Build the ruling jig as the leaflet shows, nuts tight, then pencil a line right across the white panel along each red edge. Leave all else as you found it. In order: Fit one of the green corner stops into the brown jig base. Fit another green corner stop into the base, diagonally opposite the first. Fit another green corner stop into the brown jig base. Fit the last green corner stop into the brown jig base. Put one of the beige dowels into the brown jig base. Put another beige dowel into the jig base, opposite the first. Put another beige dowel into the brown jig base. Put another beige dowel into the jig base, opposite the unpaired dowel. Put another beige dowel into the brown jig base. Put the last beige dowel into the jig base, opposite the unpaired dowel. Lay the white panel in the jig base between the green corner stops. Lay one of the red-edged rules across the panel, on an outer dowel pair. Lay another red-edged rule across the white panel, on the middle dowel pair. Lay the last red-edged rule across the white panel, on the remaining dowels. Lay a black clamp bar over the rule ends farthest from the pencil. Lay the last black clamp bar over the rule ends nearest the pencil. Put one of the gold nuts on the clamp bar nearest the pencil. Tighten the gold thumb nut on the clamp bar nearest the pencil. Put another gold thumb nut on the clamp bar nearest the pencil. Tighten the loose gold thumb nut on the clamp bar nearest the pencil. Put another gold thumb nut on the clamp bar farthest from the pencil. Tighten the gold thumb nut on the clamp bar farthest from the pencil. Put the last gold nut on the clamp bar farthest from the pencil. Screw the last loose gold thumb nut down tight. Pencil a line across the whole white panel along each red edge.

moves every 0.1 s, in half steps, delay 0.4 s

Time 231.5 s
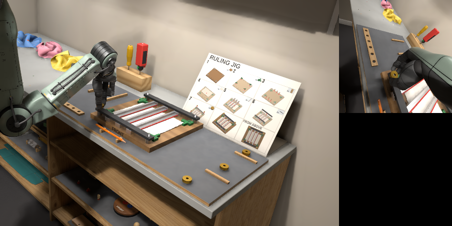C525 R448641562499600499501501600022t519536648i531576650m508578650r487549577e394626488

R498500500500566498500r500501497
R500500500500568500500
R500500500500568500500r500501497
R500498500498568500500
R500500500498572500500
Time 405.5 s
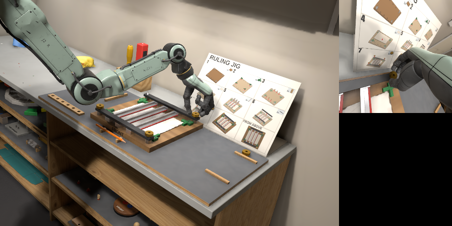C525 R542640567499600499598502520029t520533648i531580650m508582650r487551568e443607516

R500500498501432502500r500499504
R500502498501430502500r500499503
R502502500501428502500
R502502499501428502500
R500502498502440500500t500499500
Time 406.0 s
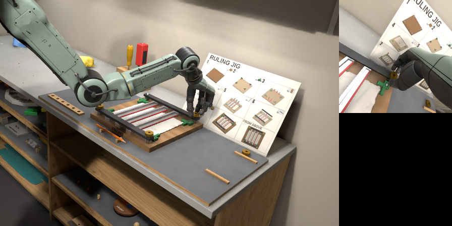C525 R542640567499600498566502575030t519532649i531581650m508581650r487549578e449605510

R500500500502468500500
R498500500501490502500
R500498500
hold
R500500500
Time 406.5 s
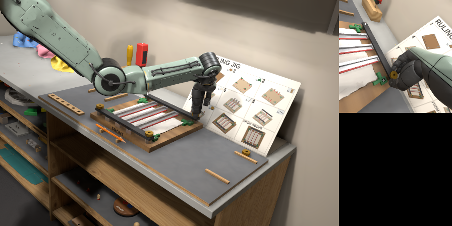C525 R543641566500600498511502599030t519531649i530581650m508581650r487548580e462594509

hold
Rt500503500i500498500m500498500
R500500500500502500500t500506500i500494500m500495500
R500500500500506500500t500506500m500494500
R500500500500510500500t500504499i500498499m500498499
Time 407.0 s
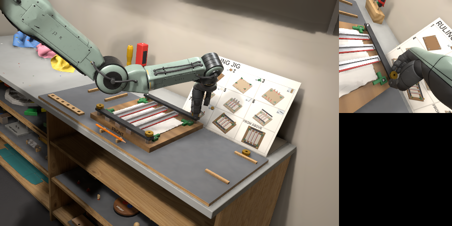C525 R543641566499600499510501600031t519531649i530581650m508581650r487548580e464592509

R500500500500516500500t501508498i500497499m500497498r500500497
R500500500500530498500t501512496i499496498m499495497r500500496
R500500500500542498500i499495499
R500498502500556500500t501510497r500500496
R500498502498566500500t502510497i499495498
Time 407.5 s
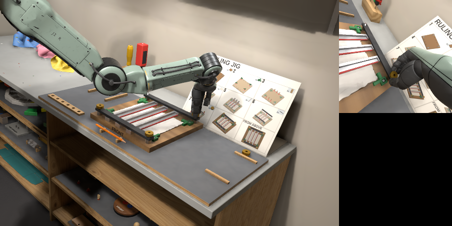C525 R543641566499600499514501599024t519534649i531577650m508578651r487548580e463593509

R500500500498568500500t502511497r500500497
R500498500500568500500t502512497i499494498m500495498r500501497
R500498500500568498500r500501497
R500498502499568498500
R500498502498568500500m500495499r500501497
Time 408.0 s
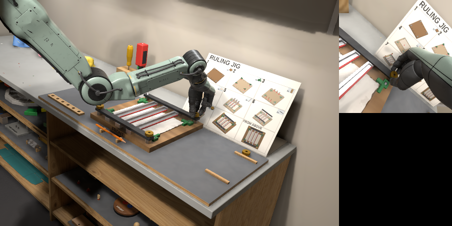C525 R542641566499600499555502583021t519536648i531576650m507577649r487548574e452603509

R500498502498568500500
R500498500498570500500
R500498500498570500500r499502499
R500498500498570500500
R500498500498572500500
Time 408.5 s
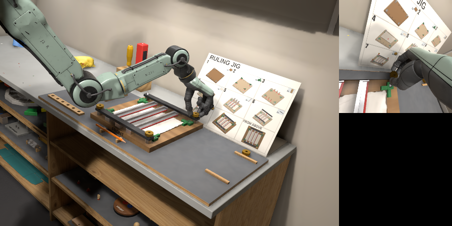C525 R542641567498600500596502527021t519537648i531577650m508577649r487550569e444608513

R500498500500576500500
R500498500500574500500
R500498500498570501500
R500498500498558501500
R500498500500532500500
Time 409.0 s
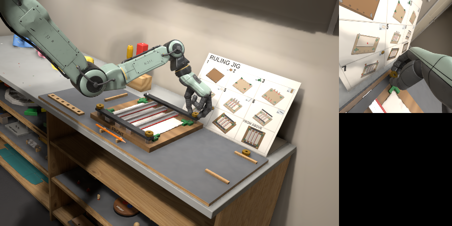C525 R542641567499600501592501460021t519537648i531577650m508577650r486552568e445603524

R500498500500510500500
Rt501509498i499495499m500496499
Rt501507499
R498498500500498500500t501505499i500497499m500498499
R498498500500492500500t500502500i500499500m500499500
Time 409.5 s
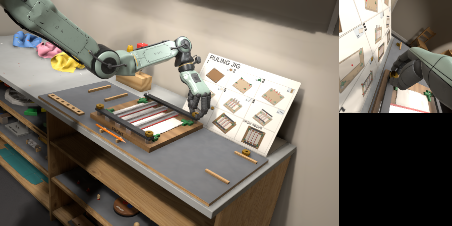C525 R543641567500600502562501421021t519536648i531576650m508577650r486552568e453590534

R498498500500484500500t500500499i500501500m500501500
R500496500500468500500
R500496500500452500500t500499500i500501500m500501500
R498496500500438500500m500501500
R499498498500428500500t500498500i500502499m500502499
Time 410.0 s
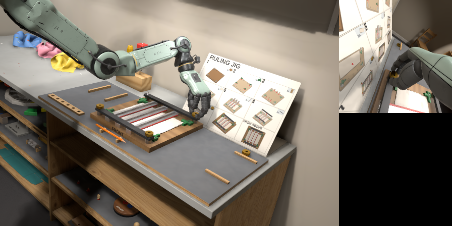C525 R543641567499600501565501424023t519535649i531577650m508577650r486552568e453590534

R500498498502426500500
R500500498502428500500t500498500i500501500m500502500r500498503
R500500500502428500500i500501500r501497507
R500502500502430500500t500499500r501497508
R500500498502432500500t500499500i500501500r500499507
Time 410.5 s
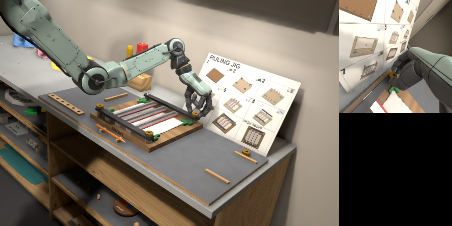C525 R542640567498600500595502469027t519534648i531579649m508580650r486552568e446601525

R500500498502432500500r500500505
R500500500502432500500
R500502500502432500500r500500502
R500502498502432500500
R500500498501432502500
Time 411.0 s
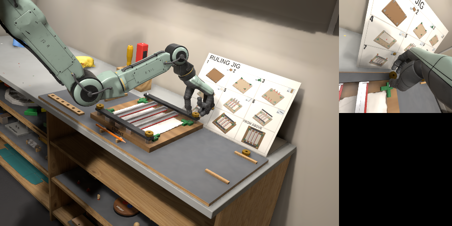C525 R542640567498600499596502528030t519532648i531581649m508581650r487549576e444607514

R500502500501430502500
R502504500501428502500
R502504500501428502500
R500500498501444502500
R498500500501474502500
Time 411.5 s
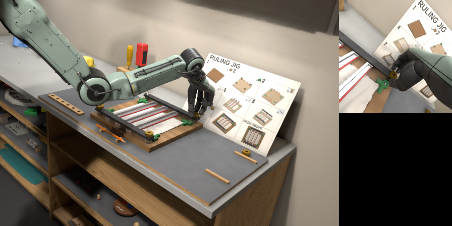C525 R542640566500600498553502585030t519532648i531581650m508581650r486549579e451603509

R498500500
hold
hold
R500500500500504502500t500503500i500498500m500497500
R500500500500506500500t500504500i500496500m500495500
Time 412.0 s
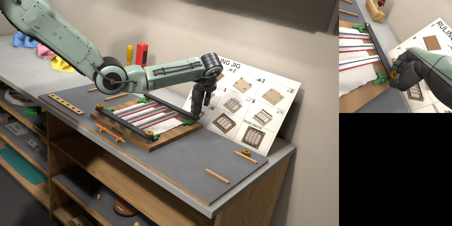C525 R543641566500600499510501600030t519532648i531581650m508581650r486549579e463593509

R500498502500512500500
R498498501500518500500t500504500i500496500m501499500
R498500500500530500500t501502499i499500500m500499499
R498502500500546500500t501507498i499499499m500497498r500500498
R500500500500558500500t502510498i499497499m500493498r500500496
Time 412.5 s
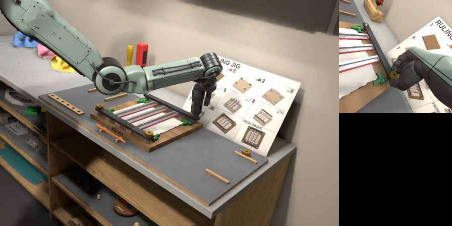C525 R543641566500600499513501599025t519534648i531579650m508578650r486549579e463593509

R500500502500566500500t502510498i500495499
R500500502498570500500r500500497
R498500501499568498500t501511498i499495499m499493498r500500497
R498500501500568498500i499495499r500500497
R500502502500568500500t502511497m499492497r500501497
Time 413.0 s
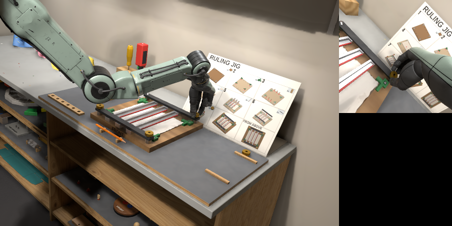C525 R543641566498600499551502586022t519536648i530577649m508577650r486549577e455601509

R500502502498570500500r500501497
R500502502498570500500
R500502502498568500500r500501497
R500500502498570500500
R500500500498572500500
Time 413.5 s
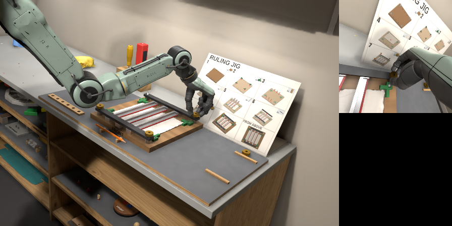C525 R542641567498600501593502536021t519537648i530576650m508577650r486549572e444607512

R500500500498572501500r500501498
R500500502498574501500
R500500502498574500500
R500500502498570500500
R500500502498554501500
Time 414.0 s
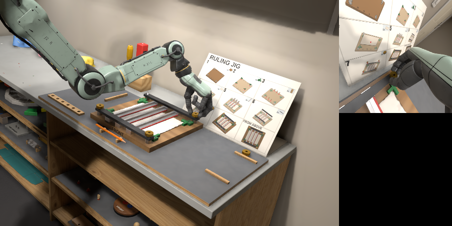C525 R542641567499600502596502471021t520537648i531576650m507577650r486551569e444604521

R498500500498526501500
R498500500498508501500
hold
hold
R498500500500494500500t501506499i500497499m500496499
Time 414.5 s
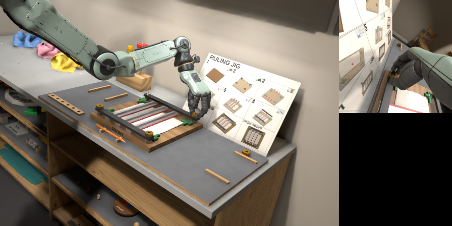C525 R543641567500600502563502422021t519537648i531576650m507577650r486552567e452591534

R498500500500486500500t500501500i500499500m500499500
R498498500500470500500t500499500i500501500m500501500
R500496500500454500500
R500496500500440500500t499499500i500501500m500501500
R500496500500428500500t499499500m500501500
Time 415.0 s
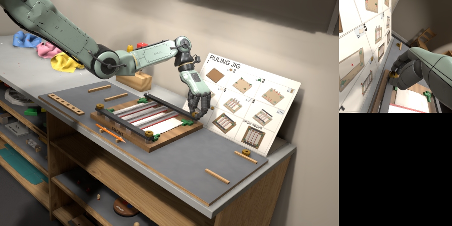C525 R543641567500600501564501423021t520536648i531577650m507577650r486552567e453590534

R498498500500424500500t500497500i500502500m500503500
R500500498502426500500t500498500
R500500498502426500500r500500501
R500500498502428500500t500499500r500498506
R500500498502430500500r500497508
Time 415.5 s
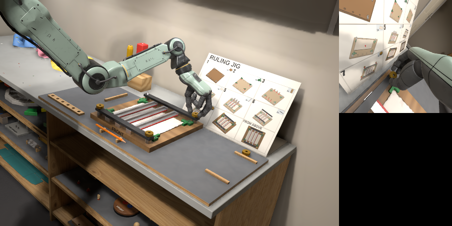C525 R542640567499600500594501467025t519535648i531579650m507579650r486552567e446601525

R500500500502430500500t500498500m501500500r500497508
R500502500502432500500r500499506
R500504498502432500500r500500504
R502504499502430500500i500501500r500500503
R502504499501430502500
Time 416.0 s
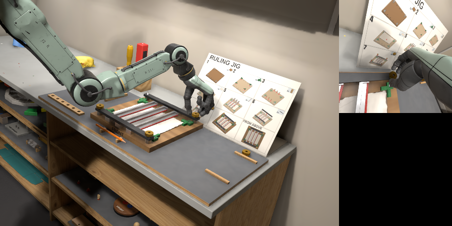C525 R542640567498600499596502528029t519533648i531580650m507581650r486549572e444607515

R502506499501430502500r500500501
R500506500501440502500
R500502500501468502500
hold
hold
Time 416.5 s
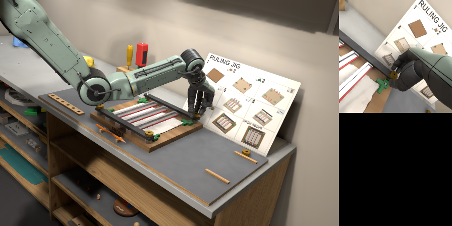C525 R542641566500600498553502585031t519531648i531581650m508581650r486548579e451603509

hold
R500500500502502500500t500502501i500497500m500496500
R500500500502506500500t500504501i500495500m500494500
R500500498500512500500t500505500i500495500m500494500
R498498500500520500500t500506500i500494500m500499500
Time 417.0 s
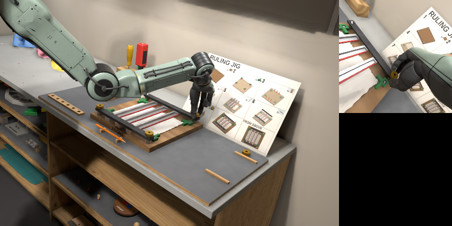C525 R542641566500600498534502594031t519531648i531581650m508581650r486548580e457599509

R498500500500540500500t500502499i500499500m500498499
R498500500500560500500t502513496i499495498m499492496r500500498
R498500501498568500500t504524492i498489496m499486494r500500496
R500500502498568500500t505532488i497485494m499482492
R500498502500568500500t505530489i497485495r500500496
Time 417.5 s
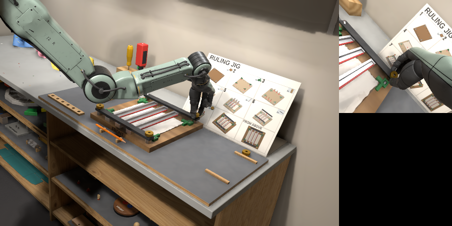C525 R543641566499600499542501591023t519535649i531577650m509578651r486548580e455600509

R500498500500566500500t506530489r500500497
R500498500498566500500t507527490i498488496m499484493r500500497
R500498500498564500500t508530489i498487496m499482493r500501497
R500498498499540498500t509530489r500501497
R500498498498514500500t511530489m498481492r500501497
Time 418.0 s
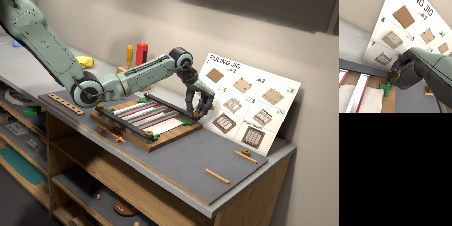C525 R542642567498600500587502550020t517537648i531575649m508577650r486548575e445607511

Ri497489496r500501497
hold
Rt507523493i497492497m500485494
R501496496500496500500t502508498i499497499m501495498r500500501
R501494496500488500500t499500500i501500500m501500500
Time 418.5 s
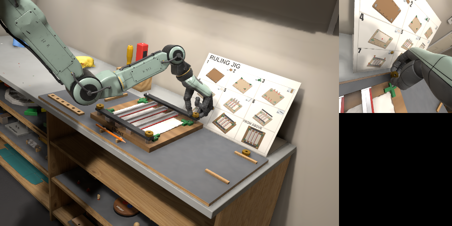C525 R542642567499600501600501510019t517538648i532573649m508578650r486549570e442607516

R501492496500472500500t499499500i501500500m500501500
R501492496500456500500i500501500m500501500
R500492498500442500500t499500500
R500494498502432500500t500498499i499502499m500503499
R500500498502428500500t500496499i499503499m500504499
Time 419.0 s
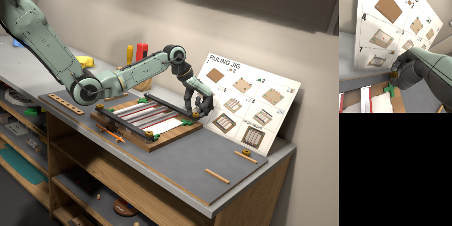C525 R542641567499600500599501517022t517536649i533574650m508579651r486550569e443607516

R500504498502428500500m500502500
R500504500502428500500t500498500i499502500
R500504500502426500500i500501500
R502504500502440500500r500499502
R502500500502468500500t502500501i500501501r500499506
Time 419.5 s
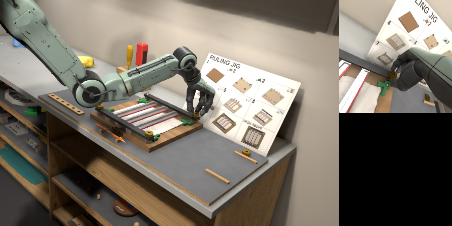C525 R542641566499600498573502568029t517533648i532579649m508583650r486550570e447606510

Rm500499500r500499507
Rr500499506
Rt501500500i499500500r500500504
R500500500502502500500t501503500i499497500m500496500r500500503
R500500500500504500500t501505500i499495500m500494500
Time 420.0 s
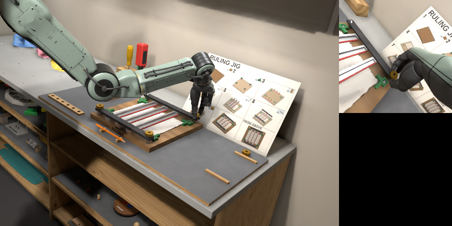C525 R543642566499600498534502594031t517531648i532580649m508582650r486549572e458599509

R498500501500508500500i500495500m500494499
R498500501500514500500t500504500i500499500m500497499
R498500500500526500500t501505499i500498499m500497499
R498500500500548500500t502516495i499492497m500491496r500500497
R498500500500564500500t504527491i498486496m500486494r500500496
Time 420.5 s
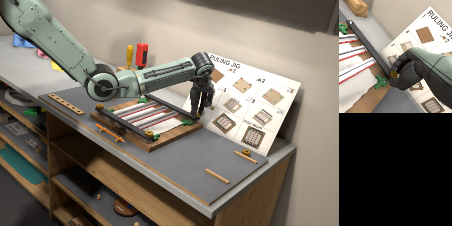C525 R543641566499600499536501593024t519534649i531578650m508578651r486549579e457599509

R498498501500568500500t505529489i498485495m499483493
R500498500499568498500t508529489m499482492r500500497
R500498500499568498500t511529489r500500497
R500498500498568500500t514529490r500500497
R500498500498570500500m499481492r500501497
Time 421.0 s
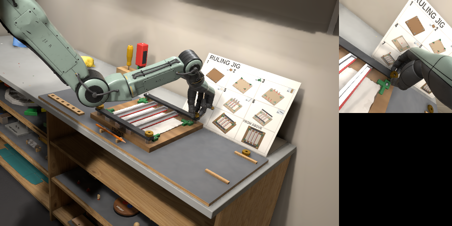C525 R542641566498600500570501572020t515537648i531575649m509578650r486549576e450605509

R500498500498556500500t515528490r500501497
R500498500498528500500
R498498500500510500500t516529489r500501497
hold
hold
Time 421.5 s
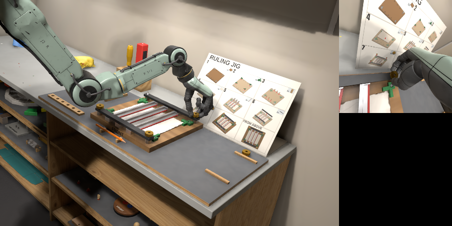C525 R542642567499600501599501517018t512538647i532574649m509578650r486549572e443608515

Rt510517496i498493498m499489496
R500496500498500500500t501501500i500499500m500499500r500500501
R500498500500494500500t500499500i500501500m500501500
R500500500500488500500
R500498498500490500500t501500500i500501500
R500496498500494500500t501500500i500501500m500501500
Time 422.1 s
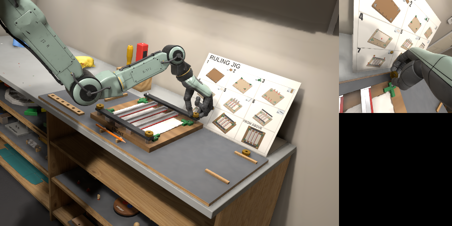C525 R542641567499600501599501510019t513538647i532574649m509578650r486550568e442607516

R500484500t501496500i500504500m500504500
R503472495500502500500t504491500i500510500m499507499r500498505
R531468468500514500500t505488500i498513500m499509499r500499506
R561474439500526500500t505490500i498511500m499508499r500499507
R580484419500532500500t503494501m500504500r500500505
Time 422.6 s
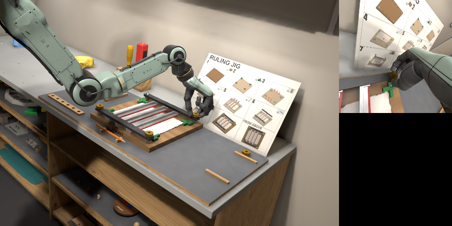C525 R542641567499600500598501518023t512535648i533576649m509580651r486550569e442608515

R589496409500536498500r500499504
R591506407500538498500
R591512409499538498500t501500500
R583516415499536496500
R575522422499532496500
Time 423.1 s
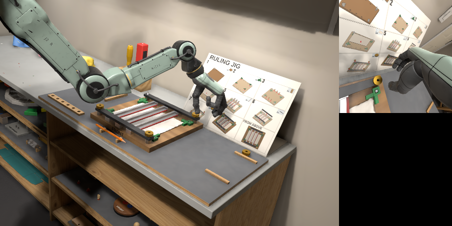C525 R554634555499600500600501502049t518523648i531590649m508591650r486549577e450603514

R566524432499528498500
R555520444499524498500
R544518455497518495500
R525510475499510496500
hold
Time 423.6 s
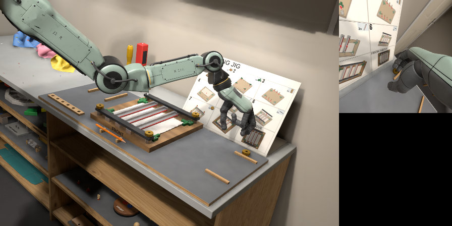C525 R577638531500600501595500468050t519522649i531591649m509590650r486548579e465590510

R500500502
R499500504498500500500
hold
hold
R503522505t500502500i500499501m500498500
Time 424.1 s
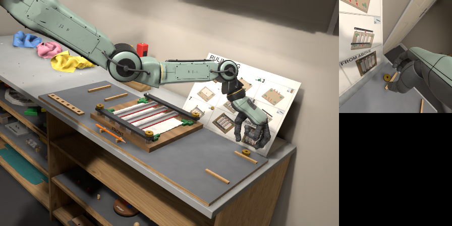C525 R587642521501600500589499455050t519522649i531591649m509590650r486548579e474580508

R506542508t500505500i500496501m500495500
R504544507m500495500
R501532504t500504500i500494500m500495500
R500522502t500504500i500494500m500495500
R500514500t500504500i500494500m500495500
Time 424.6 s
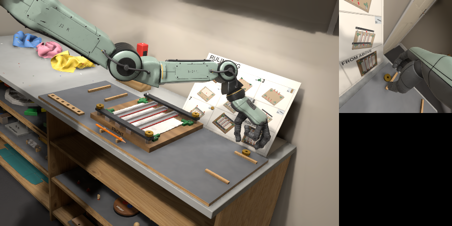C525 R587644522502600499589498455049t519522649i531591650m509590650r486548579e474579509

Rt500504500i500494500m500495500
R500504500t500504500i500493500m500495500
Rt500504500i500493500m500495500
Rt500505500i500493500m500495500
Rt500505500i500493500m500495500
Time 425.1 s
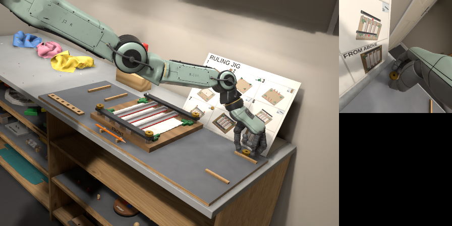C525 R588652523502600499589498455034t519529649i531582650m508582650r486548579e477573510

Rt500503499i500497499m500499499
Rt501508498i499496498m499497498r500501498
Rt501513496i499495497m499495497r500500496
Rt501514497i499494498
Ri499493498m500494498r500500497
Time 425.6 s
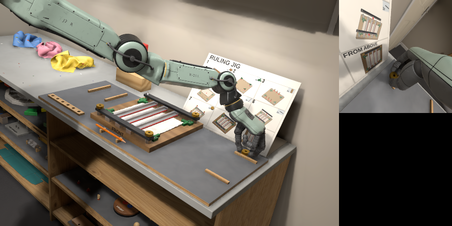C525 R588652523502600499589498455023t519533649i531574651m509576651r486548579e478573510

Rr500500497
R500496500r500500497
R500486500r500501497
R498476501500498500500r500501497
R489474512500492500500
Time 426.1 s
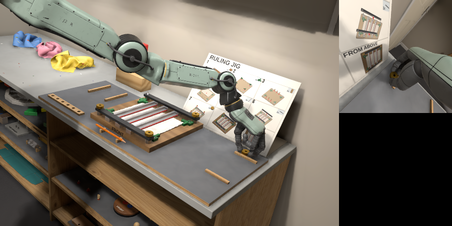C525 R588653523502600499589498455021t519534649i531573650m508575649r486548575e478573510

R478478521500484500500r500501497
R471482524500480500500
R471482526500480500500
R468482529500478500500r500502499
R457478539500470500500
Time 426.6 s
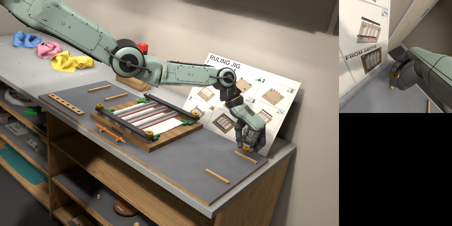C525 R587648524502600500591498458021t519534649i531573650m508575650r486549571e474579509

R449476547500464500500
R441472553501460502500
R431468563501452502500
R420464573500442502500
R415464578500440502500
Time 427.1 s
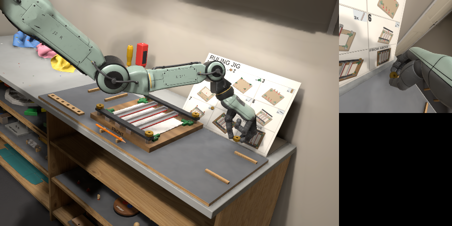C525 R578643532502600500598497479021t519534649i531573650m508575650r486552568e464593508

R417466578501440502500
R416472580501440502500
R417480578501440502500
R417492578501440504500
R417500578501440504500
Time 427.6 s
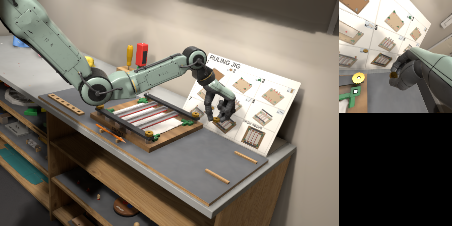C525 R558634550503600500597497526021t519534649i531573650m508575650r486552568e452603508

R415504578501438502500
R415508578501440502500
R417508578501440502500
R417510578501440502500
R416512580501440502500
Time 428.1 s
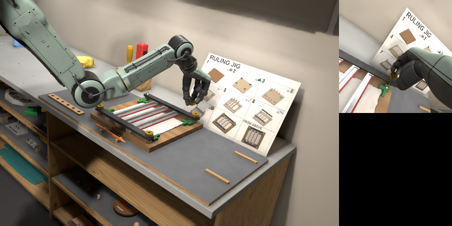C525 R535630571502600501568498574021t519534649i531573650m508575650r486552568e446607511

R416514580500440502500t502513496
R417514578500440502500
R420514575501444504500
R433518562501454504500
R454518544501466502500
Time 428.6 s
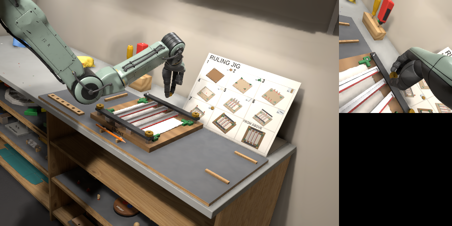C525 R512632592501600502517498599021t519534649i531573650m508575650r486552568e443606518

R478510523502482500500
R494502507
hold
hold
R500504502498502501500
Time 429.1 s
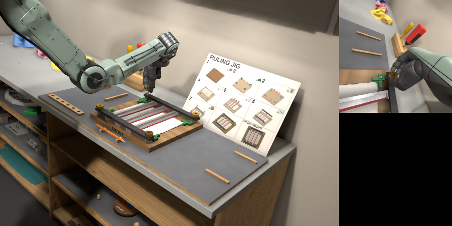C525 R493637610499600501470498595021t520534648i531573650m508575650r486552568e443601528

R499510504496502499500
R501508502
R500504500
R500502500
R500502502
